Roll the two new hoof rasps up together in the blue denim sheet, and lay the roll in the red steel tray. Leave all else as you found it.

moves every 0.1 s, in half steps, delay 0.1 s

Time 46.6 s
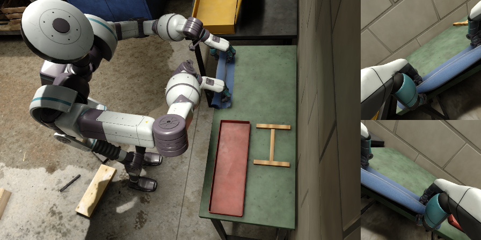C557 R471834479505600499598495482024t521537652i530580654m506582654e436735378 L482834537505600499402505518022t522461652i530419654m506419654e367819607

R503494500502500501500t501504499i500496499m500498499 L506494499500500503500t500497500i500504500m500502500
R504494498501500496500t501505499i500496500m500497500 L506494499500500497500t500495499i500504499
R507496498t501506498i500496499m500497499 L506494499498500496500t500494499i500505499m500503500
R506496499t500506499 L504496498t500494499i500505499m500503500
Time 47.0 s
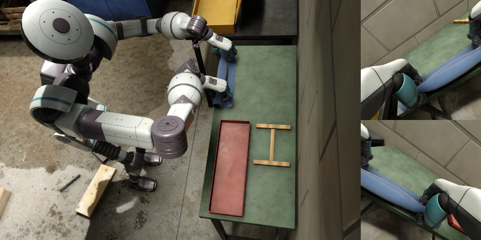C557 R472832479502600500598498482019t522539652i530577653m506580654e435734376 L484833537502600500402502518018t522459652i530422654m506420654e371818606

R503498500498500499500t500507499i500496499m500497500 L503498500t500494498i500505499m500503499
Rt500507499i500496499m500498500 Lt501493498i500507499m500504499
Rt501508498i500494499m500497500 Lt501492498
Rt501509497i500492498m500497499 Lt501491498i500508498m500504499
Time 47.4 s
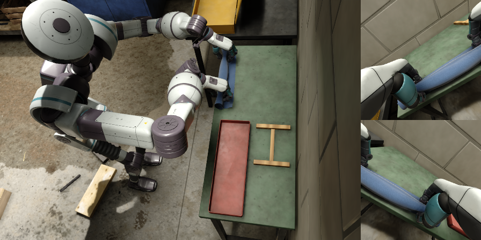C557 R473832479503600499598497482014t522543652i530576654m506577653e436734377 L484833537502600499402502518014t522457651i530423654m506423654e371818606

Rt501510497i500491498m500497499 Li500508498m500504499
Rt501511497i499490497m500496499 Lt501488496i500510497m500505498
R500498500t501512496 L500498500t501487496i499511497m500506498
R500494500t501514496i499489497m500496499 L500494500t501486495
R503486500502500501500t501515495m500495498 L503486500t501485495i499512496m500506498
R508474499502502501500t501516495i500488496 L508474499502502501500t502483495i500513496m500507498
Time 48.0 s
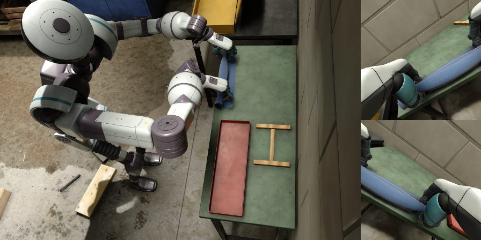C557 R473832479503600499598497482012t522543652i529575654m506576654e435734377 L484832537502600499402502518013t522457652i529424654m506424654e371818606

R515464497t502518494i500487495m500494498e497472498 L514464496t502482494
R521456496i500486495 L519456495t502481493i500514495m500507497
R527450496t502520493i500486495 L525450494t502479493i500515495m500508497
R528450494t502521493i500485495m500493497 L528450494t502478493
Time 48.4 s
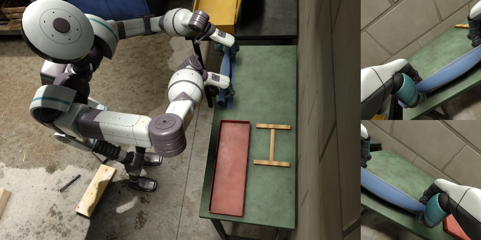C557 R477824478502600500598498481012t522542652i529574654m506575654e435729376 L488825536502600500402502518012t522457652i530425654m506425654e377816606

R523458493t502522493 L525458494t502477492i500516495
R515472497t502523492i500484494 L515472497t502475491i499517494m501509496
R508484499500500500500t503524491i499483494m501492497 L506484499t502474490i499518493m501510496
R500492500t503525491i499482494m501491497 L500492500t502473490
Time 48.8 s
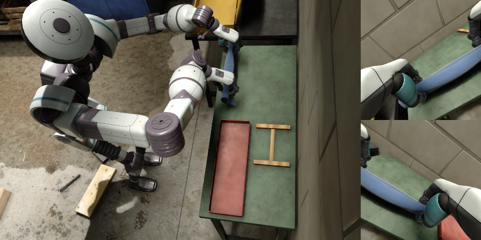C557 R482818477502600500598498481012t522543652i530574654m505575654e434725374 L493818535502600500402502518012t522458653i530425654m506425654e385813604

Rt503526490i499482493 Lt503472489i499519493
Rt503527490i500481493 Lt503471489m500510496
Rt503529489i500480492m500490496 Lt503470488i500520492m500511495
Ri499479492 Lt503469488i500521492
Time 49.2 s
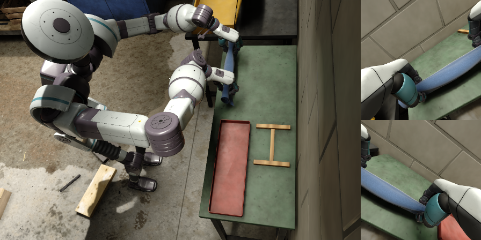C557 R482817477502600500598498481012t522542653i530574655m506575654e434724374 L493818535502600500402502519012t522458653i529425654m506426654e385813604

Rt503531488m501489496 Lt503468487m501512495
Rt503532487i499478491 Li499522491
R498494496t504533487i500477491m501488495 L497492498t504466486i500523491
R494484485t504534486 L493482487m501513495
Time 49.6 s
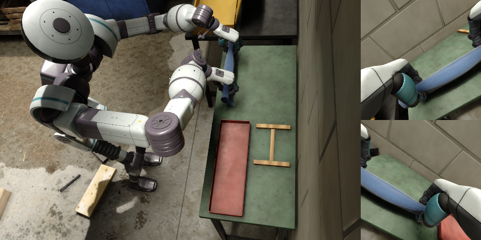C557 R482817477502600500598498481012t521542653i530574655m506575655e434724374 L493818535502600500402502519012t522458653i530426654m506426654e385813604

R488470470t504535485i499476490 L488472470t504465485
R480460451m500487494 L481460449i498524490
R474458436 L477456433t503464485m500513494
R472464419502500504500 L473464418500500503500
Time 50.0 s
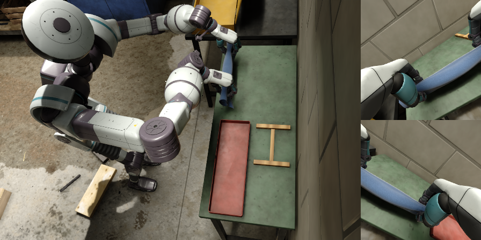C557 R479811469502600499598498481012t521542653i531574655m506575655e430721368 L490812527502600500402502518012t523458653i532426655m506426655e389813602

R472476409502500507500e447478412 L472476406501500506500
R474488400501500508500e441484410 L474486398501500508500m501513494
R474494395501500508500e433494404 L474494395501500508500
R472498394501498508500e428504404 L473498392501500508500
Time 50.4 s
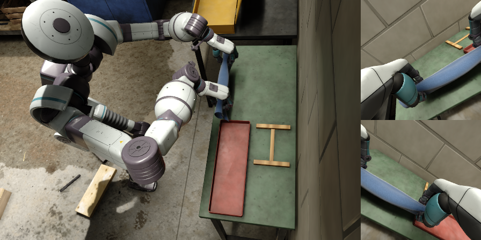C557 R473808449498600500598502481012t521542653i531574655m506575654e419717349 L484808507498600500402498518012t522458653i532427655m506426655e402816590

R472496394501500508500e423500411 L472496391501500508500e564496436
R472498394503500510500e419502415 L472496391501502508500e571466459
R474496395503500510500e414502419 L473494392502500507500e578444472
R472498396501500508500e412506425 L472496394501500508500e577440467
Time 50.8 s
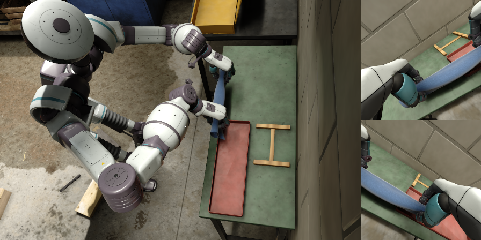C557 R467808425492600502598508481011t521542653i531574655m506575654e403718329 L478808484492600502402492518012t522458653i533427655m506426655e415815577

R472498396501498508500e408508430 L472496394499500507500e575440460
R474498395502498507500e406510435 L475496393499500507500e574436452
R474498395502500507500i498475490e405512440 L473496392498500509500e573432446
R472498394501500508500e404514447 L473496392498500509500e570430441
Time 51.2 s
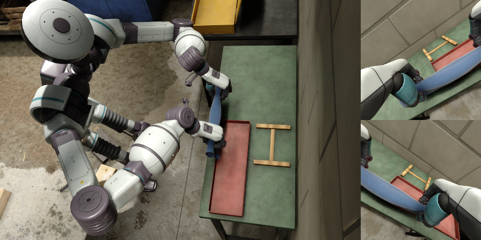C557 R461808402487599502597513482011t521542653i530574655m506575654e382720314 L472809461487599503402486517012t522458653i533427655m506426655e432801568

R474498395501500508500e406516454 L472496394501502508500e567426431
R474498395501500508500t506536485e407518459 L474494395501500508500e563422427
R472498396501500508500e411520465 L475494396499500507500e557418425
R475496403501500508500e420520472 L476496405499500507500e546430426
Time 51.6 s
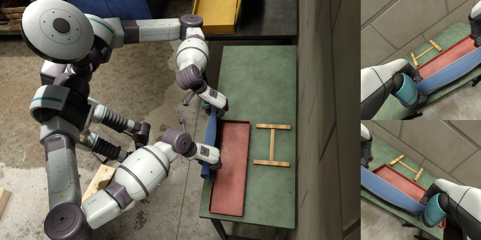C557 R455808380481598503596520482011t519542653i527574655m506574654e361724303 L466809437480598504403480517012t522458653i533427655m506426655e447785552

R479496417502500507500e432518479 L479496417498500506500e535438433
R484498439501500506500e452512487 L486496440499500504500e521462451
R490496461e472506493 L491494463e510486465
R495496483 L497494485e502500484
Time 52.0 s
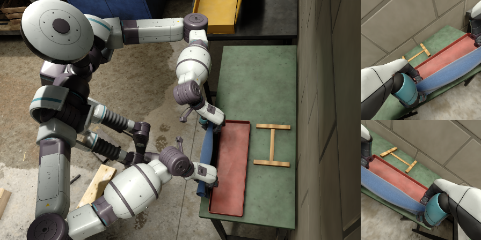C557 R451809363477597505596524483011t519542653i527574655m506574654e346728298 L462809421476597505404476517012t522458653i533427655m506426655e455772538

L498496499497500500500e500500497
hold
hold
hold
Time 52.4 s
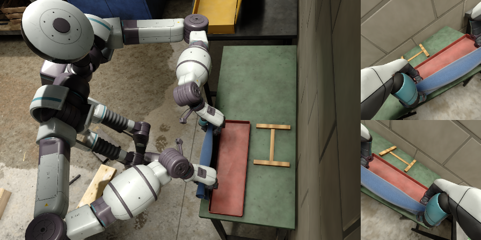C557 R451808362476597504595524483011t519542653i527574655m506574654e345728298 L461809420476597504404476517012t522458653i533427655m506426655e455772536

hold
hold
hold
R483504505 L483502505
R469516506498500499500 L471514505500500497500
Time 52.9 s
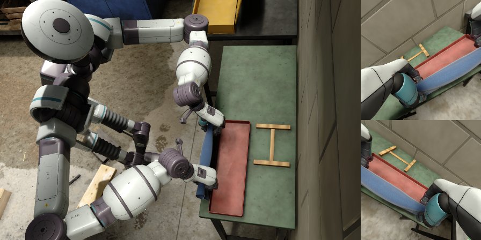C557 R451809362476597504595524483011t519542653i527574655m506574654e345728298 L461809420476597504404476517012t522458653i533427655m506426655e455772536

R480536502498500496500 L480534502499500494500
R504548498497500490500 L504548498497500490500
R531546494497500488500 L531546496497500488500
R547532492496500482500 L551530494496500482500e498504506
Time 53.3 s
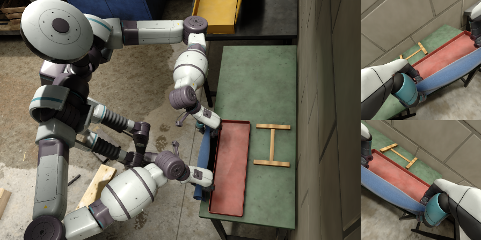C557 R448816362480598503596520482011t519542653i527574655m506575654e342731297 L458816420480598504404480517012t522458653i533426655m506426655e454777537

R557516489495500481500e522500505 L557516492496500479500e501494506
R556510488495500481500e525500504 L557510492495500481500e500496503
R556508488496500479500e522504505 L557508492495500478500e499498504
R553514488496500476500e518512504 L555512492496500476500e499502504
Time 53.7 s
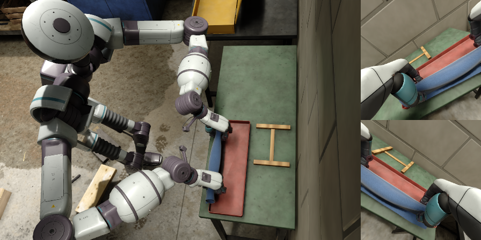C557 R460822360493600501598507482011t520542653i527574655m506574654e348733298 L471822418493600501402493518012t522458653i533426655m507426655e453777538

R553516488494500475500e516516502 L555514492494498475500e498504503
R550518489494500475500e518520504 L552516493494498475500e498508503
R546518490494500475500e515522504 L547516496496500473500e496510505
R537520491494500475500m501487495e512524502 L538518497497500475500e495512503
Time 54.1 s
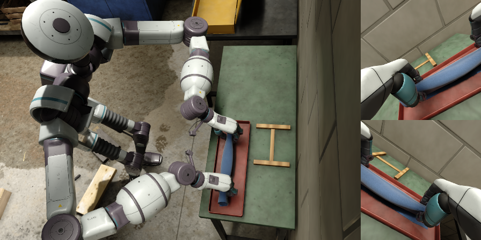C557 R473826358510599498598490483011t520542653i527574655m506574654e352736299 L483827416510599498402510517012t522458653i533427655m507426655e453778538

R523518493496500479500e504524501 L527518498496500479500e495512503
R512514494496500482500e498522499 L516516500496500482500e496512505
R502510497e498514499 L506512502e496510505
R502508497e500506500 Le498506503
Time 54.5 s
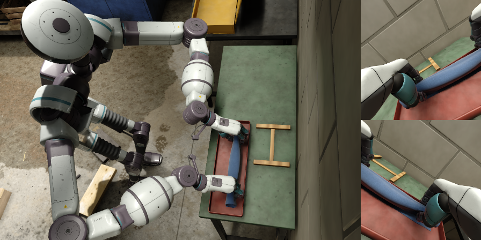C557 R479830357525597495595474483011t520542653i526574655m506574655e354741299 L490830415525597496405526517012t522458653i533427654m507426655e452780538

Re500504500
L504510501500500500500
hold
R500510497 L502512501
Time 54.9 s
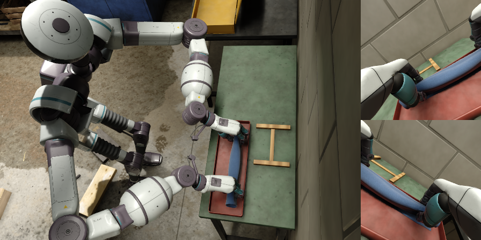C557 R479830357527596495595473484011t520542653i526574655m506574655e353741299 L490830415527596495405527517011t522458653i533427654m507427654e452781538

R497510498t504528490i503481493m500490496 L499512502t502472490i497517494m500509496
R494510498t502512497i503492497m500496498 L495512503t500487497i497507498m499503499
R494508498t501497500i502503499m500503499 L495512503t499502500i497496500m499496500
R493506499t501500500i500500499m500500499 L493510505t500501500i498499500m500499500
